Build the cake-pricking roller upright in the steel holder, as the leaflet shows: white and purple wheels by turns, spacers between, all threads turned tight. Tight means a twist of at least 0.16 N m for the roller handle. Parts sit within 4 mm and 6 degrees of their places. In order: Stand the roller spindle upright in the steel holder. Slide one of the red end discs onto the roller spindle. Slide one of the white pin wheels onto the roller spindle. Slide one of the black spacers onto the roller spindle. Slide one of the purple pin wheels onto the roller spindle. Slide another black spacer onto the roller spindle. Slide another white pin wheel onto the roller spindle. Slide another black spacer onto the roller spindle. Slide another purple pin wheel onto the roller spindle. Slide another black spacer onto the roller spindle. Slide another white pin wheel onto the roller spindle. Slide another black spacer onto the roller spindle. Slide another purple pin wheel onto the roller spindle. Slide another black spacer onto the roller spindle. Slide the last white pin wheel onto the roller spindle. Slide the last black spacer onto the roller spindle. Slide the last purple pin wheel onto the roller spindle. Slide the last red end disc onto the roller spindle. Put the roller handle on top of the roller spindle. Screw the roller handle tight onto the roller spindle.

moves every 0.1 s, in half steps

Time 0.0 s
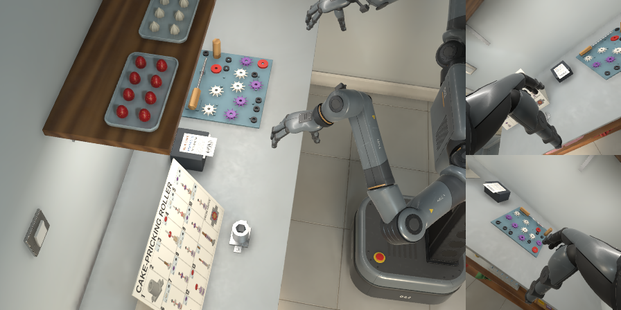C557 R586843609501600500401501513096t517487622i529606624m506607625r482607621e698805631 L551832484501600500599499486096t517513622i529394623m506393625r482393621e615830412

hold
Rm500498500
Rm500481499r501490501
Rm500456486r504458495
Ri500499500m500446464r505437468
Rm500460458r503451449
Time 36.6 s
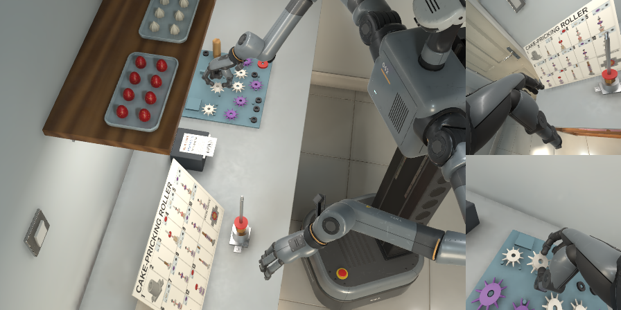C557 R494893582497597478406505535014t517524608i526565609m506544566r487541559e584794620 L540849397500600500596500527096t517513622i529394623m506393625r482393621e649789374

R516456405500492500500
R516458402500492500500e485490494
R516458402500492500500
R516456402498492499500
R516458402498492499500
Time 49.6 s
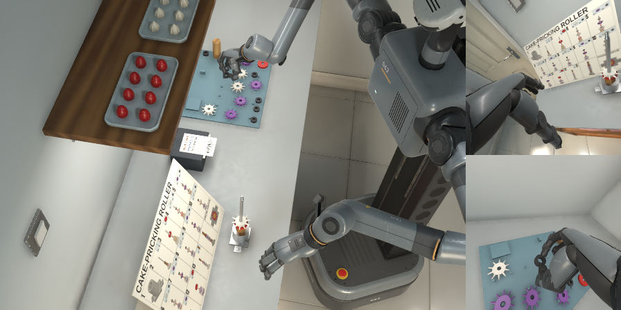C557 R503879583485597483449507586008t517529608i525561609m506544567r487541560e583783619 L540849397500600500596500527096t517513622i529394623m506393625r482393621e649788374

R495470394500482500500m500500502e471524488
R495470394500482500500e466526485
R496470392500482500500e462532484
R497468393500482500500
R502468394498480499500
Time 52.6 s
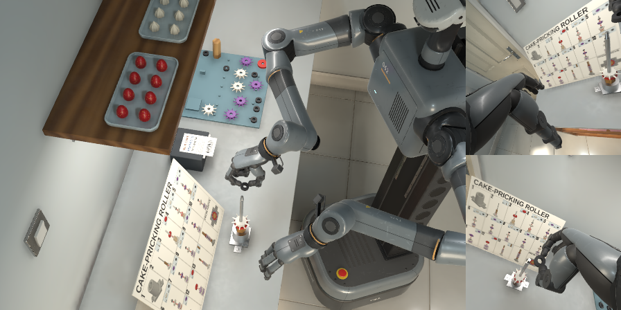C557 R514843449500597477404507527008t517529608i525561609m506544567r487541560e539803545 L540849397500600500596500527096t517513622i529394623m506393625r482393621e649788374

R498500496501500496500
R496500489498500489500
R492502484498500483500
R490504480497500480500
R492510481498500483500
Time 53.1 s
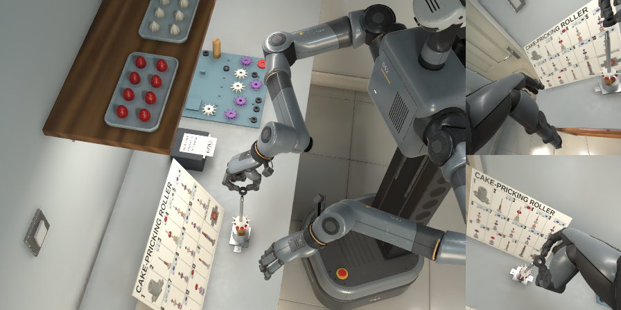C557 R513843445513596476406519527008t517529608i525561609m506544568r487541561e540803542 L540849397500600500596500527096t517513622i529394623m506393625r482393621e649788374

R496518489499500492500
R500524497500500497500
R502524501
R499524502
R499526502
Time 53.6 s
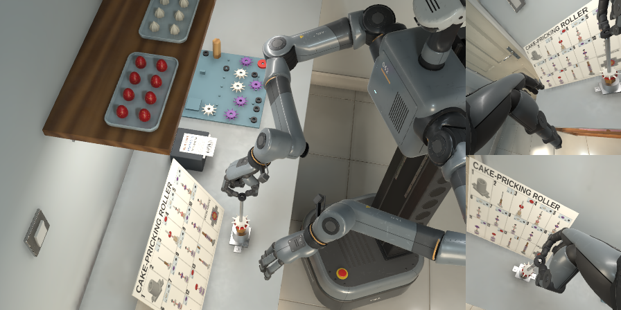C557 R513850445515596476406522527008t517529608i525561609m506544568r487541561e541806540 L540849397500600500596500527096t517513622i529394623m506393625r482393621e649788374

R500532500
R500538500
R500550500e505516504
R500566500e506520502
R500576500
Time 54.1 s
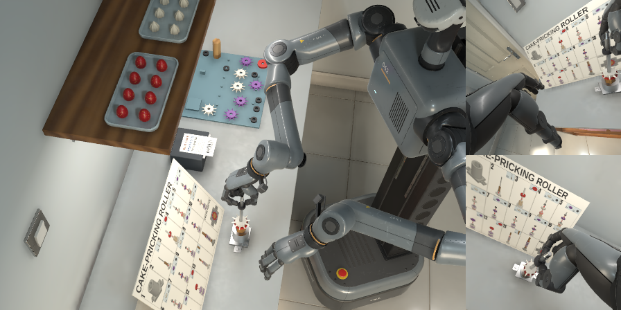C557 R513864445515596476406522527008t517529608i525561609m506544568r487541561e542811541 L540849397500600500596500527096t517513622i529394623m506393625r482393621e649788374

R500578500
R500576500
R500568500
R502558501
R502540501e505510496
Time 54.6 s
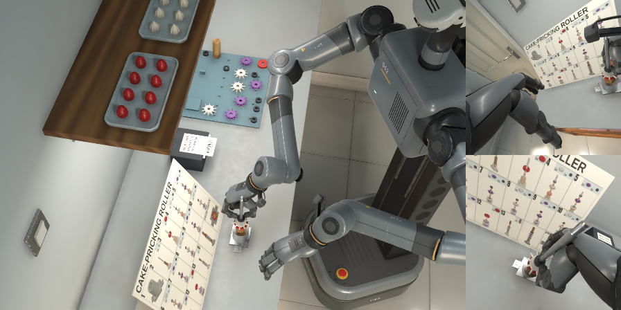C557 R513882445515596476406522526008t517529608i525561609m506544568r487541561e545819539 L540849397500600500596500527096t517513622i529394623m506393625r482393621e649788374

R500522500t501501499i500499499
R500510500t501500500i500499500
Rt500499500i500501500
R500500500t499498500i500502500
Rt499497500i500503500
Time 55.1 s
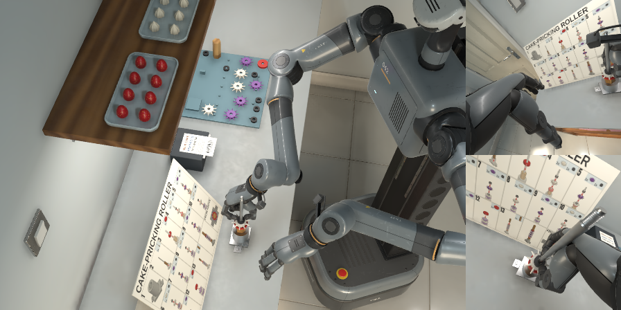C557 R513884445515596476406522526010t517527608i525563609m506544568r487541561e546819539 L540849397500600500596500527096t517513622i529394623m506393625r482393621e649788374

Rt500497500i500503500
Rt500495500i500507500m500500503r500499502
Rm500500505r500499504
Rm500500505r500499504
R502492504i500501500m500500504r500500503
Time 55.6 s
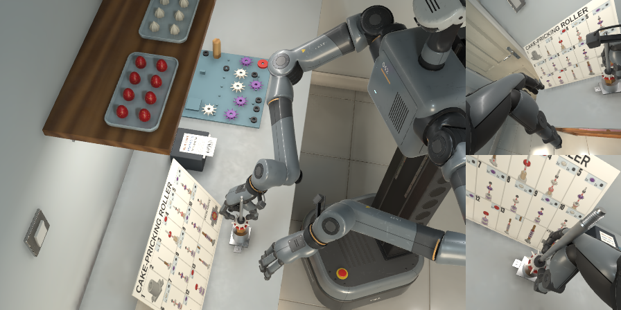C557 R513884445515596476406522526019t517522608i526570609m506544573r487540565e546819539 L540849397500600500596500527096t517513622i529394623m506393625r482393621e649788374

R505478514t501500500r500500502
R509474534
R517480560t500501500r500500501
R519490582t500496500i500505500
R512498594499498502500e499494594
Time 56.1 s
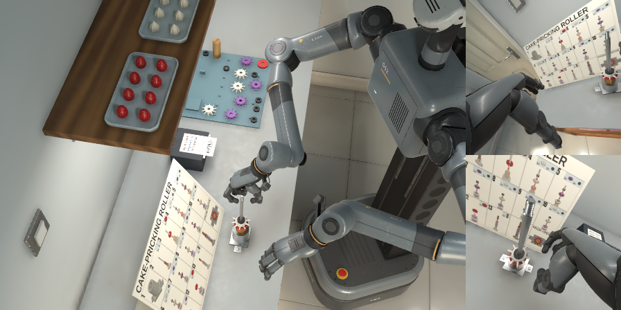C557 R516879459515596475406521526022t517520608i526572609m506544574r487540567e544819552 L540849397500600500596500527096t517513622i529394623m506393625r482393621e650788374

R503504602500496503500t500497500e505488601
R495510604502496504500e513488600
R491514603502496504500e521488596
R489514604502496504500e527482598
R490514607501494506500e533476597
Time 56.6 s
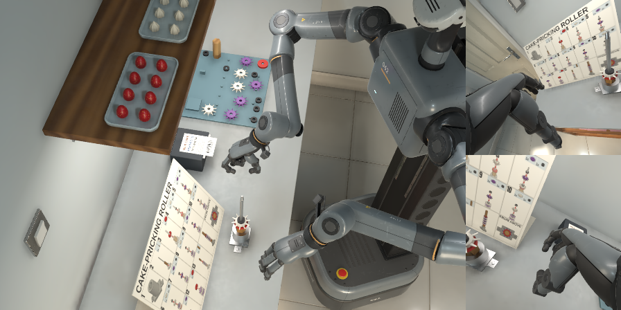C557 R515882487512596477404517523025t517518608i527575609m506544574r487540567e548815579 L540850397500600500596500527096t517513622i529394623m506393625r482393621e649788374

R490514607499494504500e539474591
R490514607499496504500e544468588
R489514604501496506500e545464576
R491516606502496504500e549462571
R491514606502496504500e551458565
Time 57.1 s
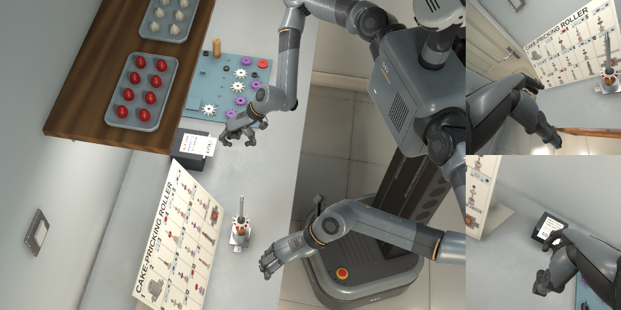C557 R512886516509597477403513518025t517518608i527575609m506544574r487540567e560807602 L540849397500600500596500527096t517513622i529394623m506393625r482393621e649788374

R490514607501496506500e553456559
R491514606499496504500e552452551
R490514607499496504500
R488514606501496506500
R489514604501494506500
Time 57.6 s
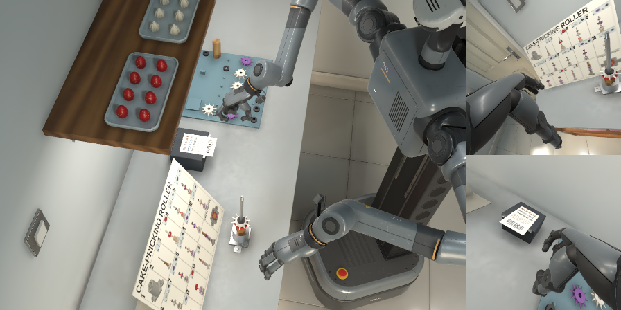C557 R509890545505597477401508514025t517518608i527575609m506544574r487540567e574794615 L540849397500600500596500527096t517513622i529394623m506393625r482393621e649788374

R490514607
R489522594499496504500
R491540573
R495552546500498503500
R497548520
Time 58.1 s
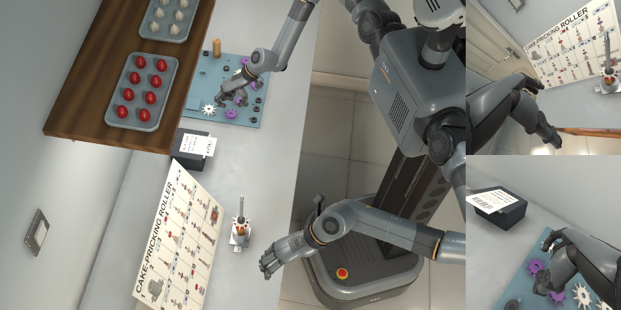C557 R507899565503597478401505511025t517518608i527575609m506544574r487540567e581792619 L540849397500600500596500527096t517513622i529394623m506393625r482393621e649788374

R499534504
R501516498
hold
hold
hold
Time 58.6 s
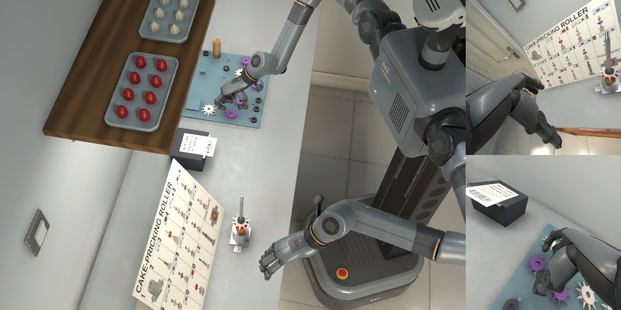C557 R507902565503597478401505511025t517518608i527575609m506544574r487540567e581796619 L540849397500600500596500527096t517513622i529394623m506393625r482393621e649788374

R496514499e489506494
R493528500e490522493
R496532499e496530495
R499528502t500503500i500497500e496526495
R499518502t500505500i499495500
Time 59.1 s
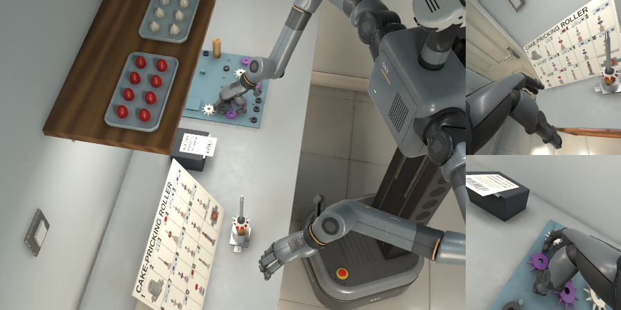C557 R506909565503597478401505511023t517519608i526573609m506544574r487540567e579801617 L540849397500600500596500527096t517513622i529394623m506393625r482393621e649788374

R498506499500498500500i499495500
Ri499495500
Rt500502500i499495500
Rt500502500i499495500
Rt500501500i499495500
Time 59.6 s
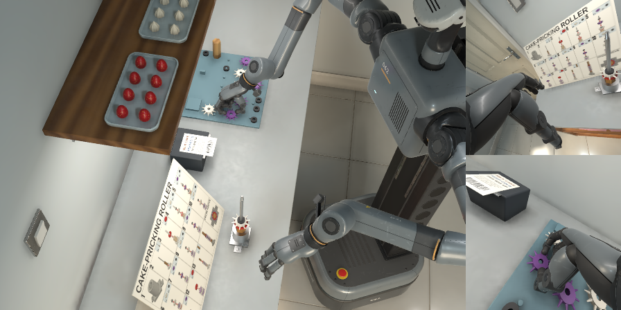C557 R506909565503597478401505510016t517523608i526565609m506544574r487540567e579801617 L540849397500600500596500527096t517513622i529394623m506393625r482393621e649788374

Rt500499500i500499500
Rt501502499i500498498m500500499r500500499
Rt501503499i500497498m500500497r500500497
Rt501504499i500496499
R500500500t500503499m500500497r500500497
R500492500m500500497r500500497
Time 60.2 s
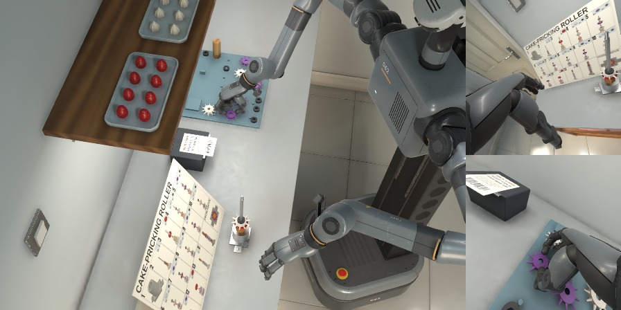C557 R506909565503597478401505510015t518524608i526566609m506544571r487540563e579801617 L540849397499600500596500527096t517513622i529394623m506393625r482393621e649788374

R501480498m500500497r500500497
R501458498
R503442492m500500497r500501498
R504434468
R505434439
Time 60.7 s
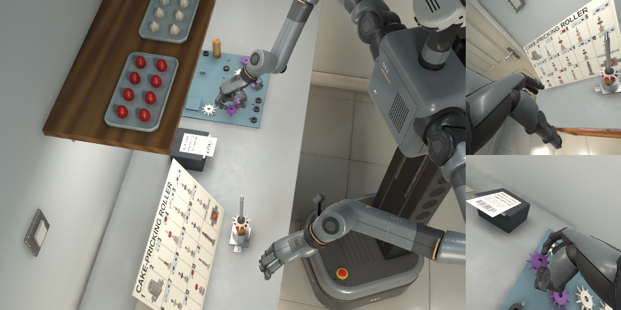C557 R506895560503597477401505510014t517525607i526566609m506544566r487541560e580793618 L540849397500600500596500527096t517513622i529394623m506393625r482393621e649788374

R507440418500498500500m500501498r500501498
R507446408
R506448405500498500500e468500483
R508448406e463504480
R507448408500498500500
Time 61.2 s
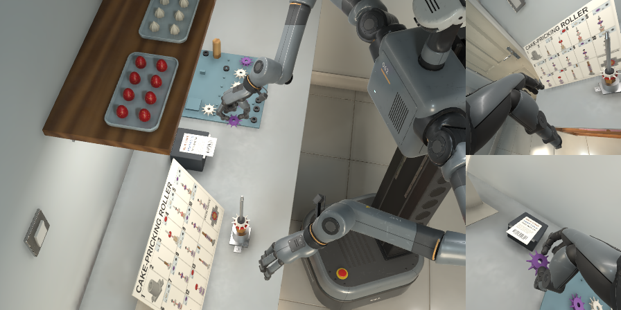C557 R508881535503597478401505509015t517525607i526566609m506545565r487542558e573791615 L540850397500600500596500527096t517513622i529394623m506393625r482393621e649789374

R508448406501496498500
R507448408
R508450409498498499500
R508448406
R507448408500498500500
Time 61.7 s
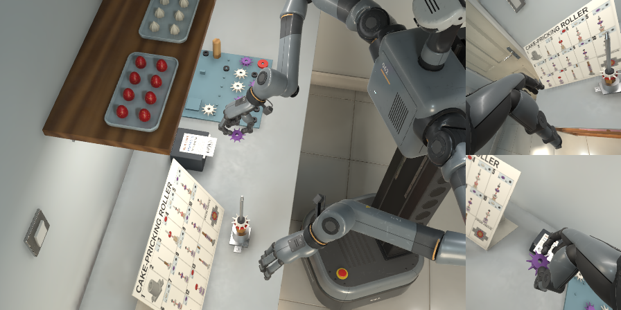C557 R510867510504597477400506507015t517525607i526566609m506545565r487542558e562797606 L540849397500600500596500527096t517513622i529394623m506393625r482393621e649789374

R506448405e446512442
R508448406500498500500e446506435
R507450408500498500500e450508430
R507450408500498500500e454508428
R507448408e456500422
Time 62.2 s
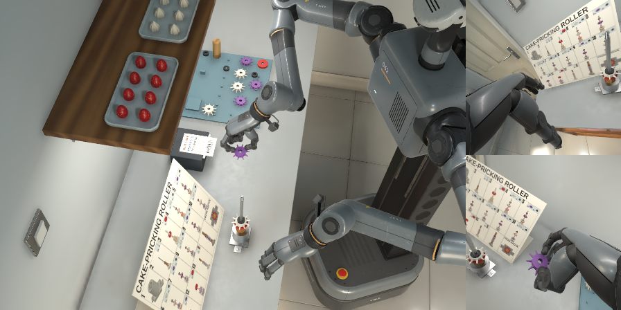C557 R512853485504597478400506505015t517525607i526566609m506545565r487542558e548799587 L540849397500600500596500527096t517513622i529394623m506393625r482393621e649788374

R508448409499498502500e461496419
R507448410e467492418
R506452412500498500500e472490417
R504466421e479490424
R501480431
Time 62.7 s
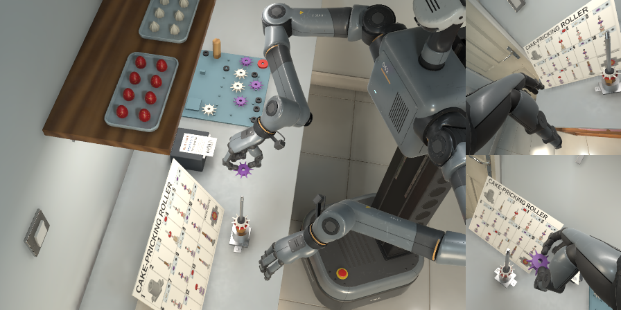C557 R513842461504598478400505504015t517525607i526566609m506545565r487542558e539797565 L540850397500600500596500527096t517513622i529394623m506393625r482393621e649788374

R499492447
R498498459
R500502477497498500500
hold
hold
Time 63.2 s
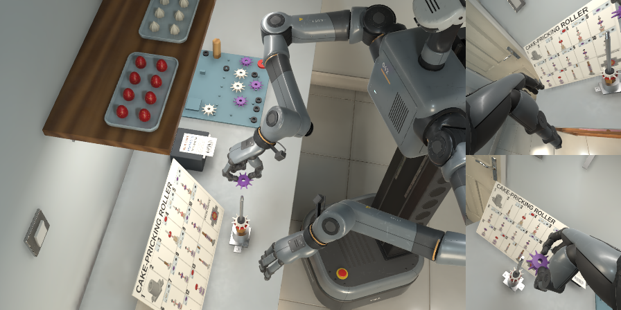C557 R513841454504597478400505503015t517525607i526566609m506545565r487542558e538798556 L540849397500600500596500527096t517513622i529394623m506393625r482393621e649788374

hold
hold
hold
R499500484500496503500
R498502469499492504500
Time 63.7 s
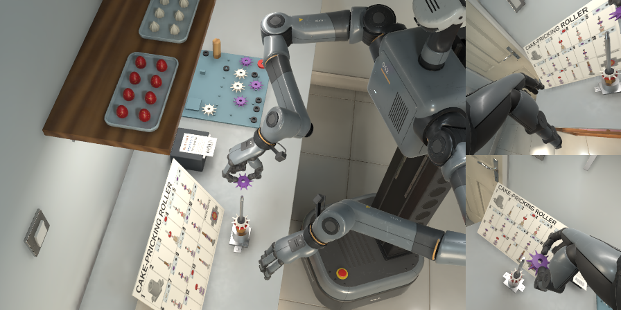C557 R513841452504597477400504501015t517525607i526566609m506545565r487542558e538798555 L540849397500600500596500527096t517513622i529394623m506393625r482393621e649788374

R497502460499488504500
R497504460498488506500
R499512472499492504500
R501520486499496502500
R501522496e501504498
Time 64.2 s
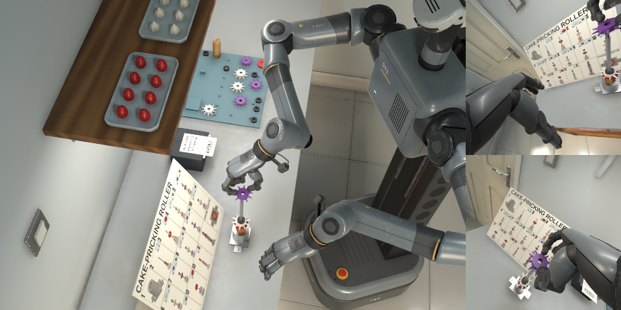C557 R512845444502597477400501493015t517525607i526566609m506545565r487542558e538799549 L540849397500600500596500527096t517513622i529394623m506393625r482393621e649788374

R500524500
R499526502
R500528500
R500528500
R500536500
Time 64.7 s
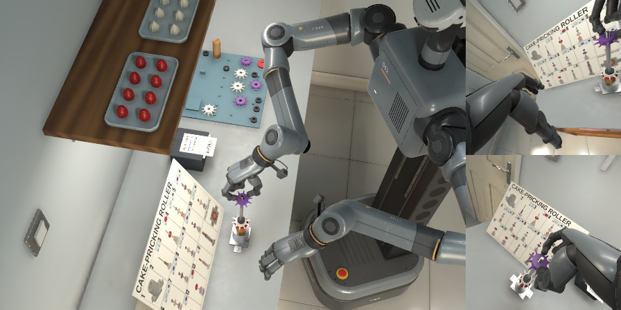C557 R512852444502597477400501493015t517525607i526566609m506545565r487542558e539802549 L540849397500600500596500527096t517513622i529394623m506393625r482393621e649788374

R500552500
R500566500e507528498
R500576500e508530496
R500576500e509532494
R500574500e509530494
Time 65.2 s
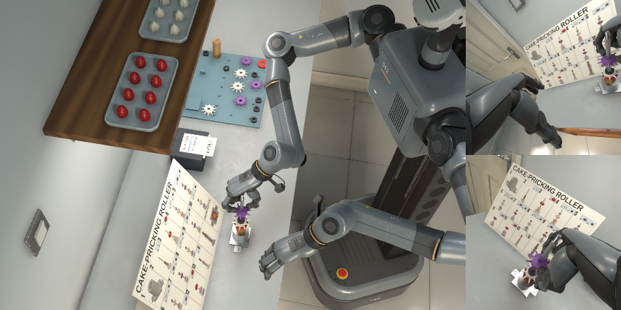C557 R512871444503597477400501493015t517525607i526566609m506545565r487542558e541810548 L540849397500600500596500527096t517513622i529394623m506393625r482393621e649788374

R500564500
R502548501
R502528501t500501500i500496498
R499516502i500499499
Rt500499500i500501500
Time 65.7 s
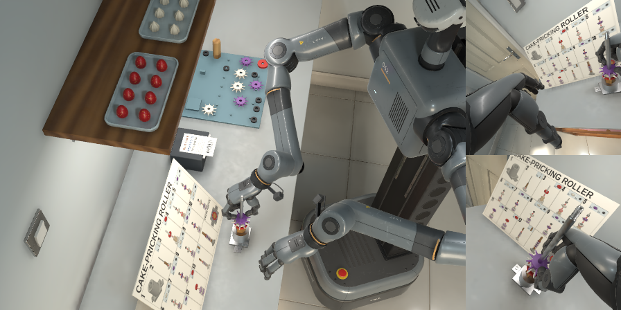C557 R512881444502597477400501493015t517525608i526566609m506545565r487542558e543815547 L540849397500600500596500527096t517513622i529394623m506393625r482393621e649788374

R501500498t500498499i500502500
Ri500503500
Rt500493500i501508500m500499504r500499504
Rt500495500m500500506r500499505
Rm500500506r500499506
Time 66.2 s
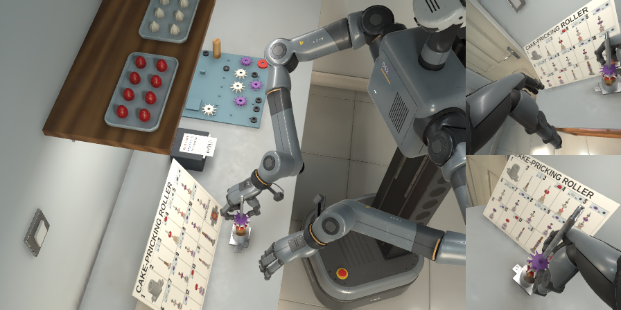C557 R512880444502597477400501493025t517518607i526574609m506544570r487541562e543815547 L540849397500600500596500527096t517513622i529394623m506393625r482393621e649788374

R499494504m500500505r500499505
R499482512m500499504
R500474527r500500502
R497478555
R496488579t500504501i500495500m500500501e498484576
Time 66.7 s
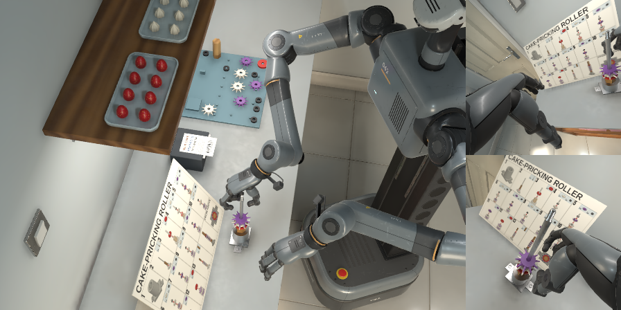C557 R512876453502597477400501493025t517518607i527575609m506543574r487540566e542813554 L540850396500600500596500527096t517513622i529394623m506393625r482393621e650788374

R497496590e502480584
R504504595t500504500
R507512598501502498500t500503499i500497499m500500499
R509518602t500498500i500499500m500501500
R511520603501502498500t500498500i500499500e530482587
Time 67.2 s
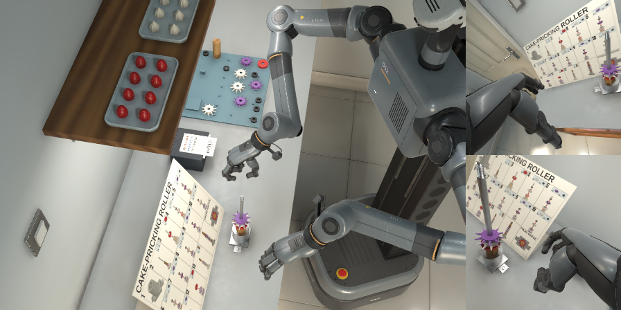C557 R513878479503597477400501494018t517522608i526569609m506544575r487540566e546810578 L540849397500600500596500527096t517513622i529394623m506393625r482393621e649788374

R512520601501502498500t501504499i500495498m500500498r500500498e533476582
R512518601502504497500t500501500i500501500m500499500r500500501e539476579
R511518603t500501500m500500501r500500501e544472575
R509518602501502498500
R511520603501502498500
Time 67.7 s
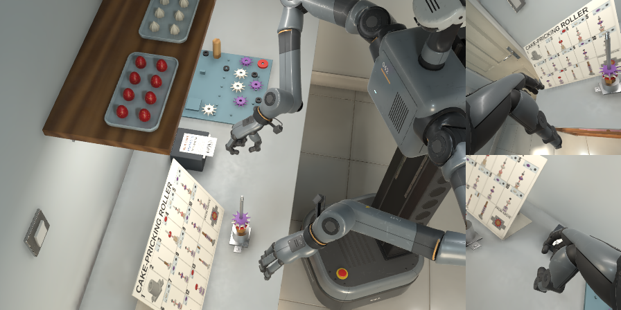C557 R516883507504597477400503497017t518523607i526570609m506544575r487540567e557803599 L540849397500600500596500527096t517513622i529394623m506393625r482393621e649788374

R511520603501502498500
R511518603500502497500
R512518601500504497500
R516518602e550454540
R520518600501502498500
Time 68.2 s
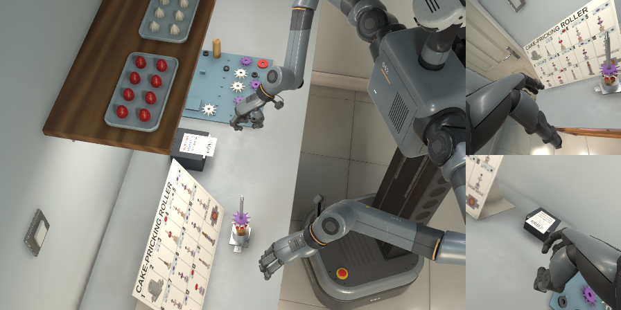C557 R520888535505597477400505500017t518523607i526570609m506544575r487540567e572792614 L540849397500600500596500527096t517513622i529394623m506393625r482393621e649788374

R523518600502502497500
R526518599
R526524592501502498500
R522540571
R514552545
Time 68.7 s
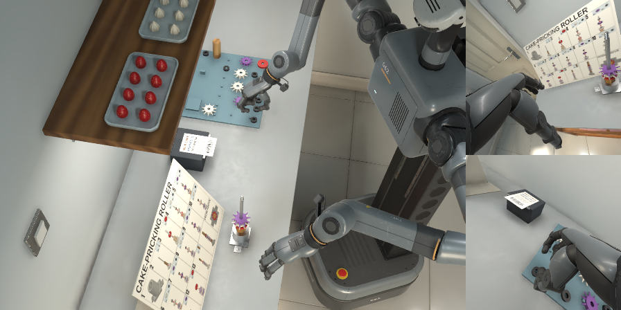C557 R527896558506597479400506501017t518523607i526570609m506544575r487540567e584784620 L540849397499600500596500527096t517513622i529394623m506393625r482393621e649788374

R504550521498502499500
R499538504
hold
R501504498
hold
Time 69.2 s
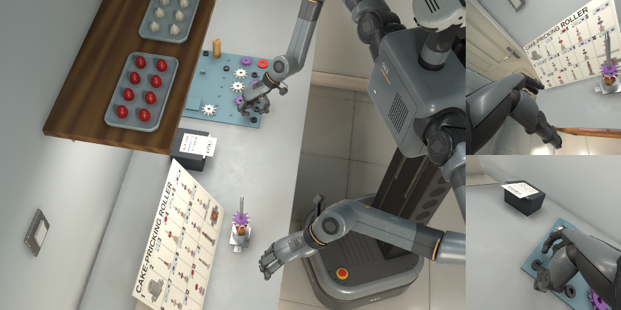C557 R527903559506597478400507502017t518523607i526570609m506544575r487540567e583789620 L540849397500600500596500527096t517513622i529394623m506393625r482393621e649788374

hold
R498514499
R496528499
R497532500
R500528500t500503500i500497500
